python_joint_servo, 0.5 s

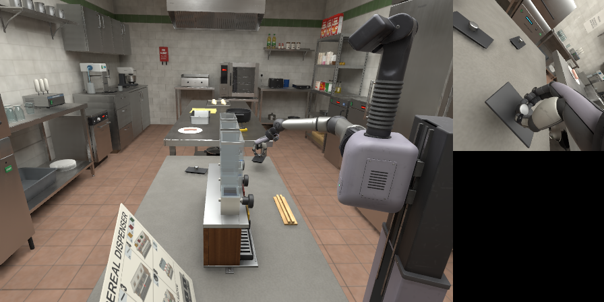R joints 103 86 67 73 -75 -45 -20, 489 -519 82, 0 0 -100, 100 2 0, 16, tips 13 23 104, 20 52 105, 5 51 105, -8 35 48. Torso joints 733. Base. Camera 232 799 563, 31 -89 -33, -94 -33 2
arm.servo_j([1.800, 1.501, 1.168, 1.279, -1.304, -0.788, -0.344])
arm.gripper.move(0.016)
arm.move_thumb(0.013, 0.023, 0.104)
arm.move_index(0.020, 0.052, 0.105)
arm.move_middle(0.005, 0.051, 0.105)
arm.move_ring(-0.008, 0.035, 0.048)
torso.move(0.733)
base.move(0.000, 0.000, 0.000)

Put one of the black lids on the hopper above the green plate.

arm.servo_j([2.067, 1.487, 1.326, 1.391, -1.454, -1.188, -0.204])
arm.gripper.move(0.002)
arm.move_thumb(0.014, 0.034, 0.101)
arm.move_index(0.019, 0.046, 0.103)
arm.move_middle(0.005, 0.045, 0.103)
